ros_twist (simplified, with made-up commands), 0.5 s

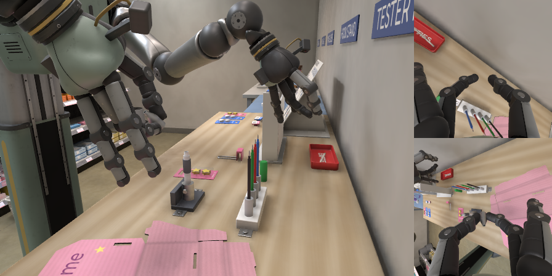R 617 -363 1052, 30 58 -76, 21 -82 -54, 6, tips 0 -12 144, 23 85 143, 0 12 146, -23 87 141. L 783 -26 1011, 61 4 -79, 52 -77 36, 17, tips 0 19 145, 23 -102 130, 0 -16 147, -23 -102 130. Camera 838 -689 1134, -39 88 -27, 92 40 -3

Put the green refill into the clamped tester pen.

right_twist: {linear: {x: 0.000, y: 0.000, z: 0.000}, angular: {x: 0.00, y: 0.00, z: 0.00}}
right_gripper: {position: 0.000}
right_thumb: {thumb_x: 0.000, thumb_y: 0.000, thumb_z: 0.000}
right_index: {index_x: 0.000, index_y: 0.000, index_z: 0.000}
right_middle: {middle_x: 0.000, middle_y: 0.000, middle_z: 0.000}
right_ring: {ring_x: 0.000, ring_y: 0.000, ring_z: 0.000}
left_twist: {linear: {x: -0.128, y: -0.180, z: -0.016}, angular: {x: 0.53, y: -0.18, z: -0.39}}
left_gripper: {position: 0.017}
left_thumb: {thumb_x: 0.000, thumb_y: 0.000, thumb_z: 0.000}
left_index: {index_x: 0.000, index_y: 0.000, index_z: 0.000}
left_middle: {middle_x: 0.000, middle_y: 0.000, middle_z: 0.000}
left_ring: {ring_x: 0.000, ring_y: 0.000, ring_z: 0.000}
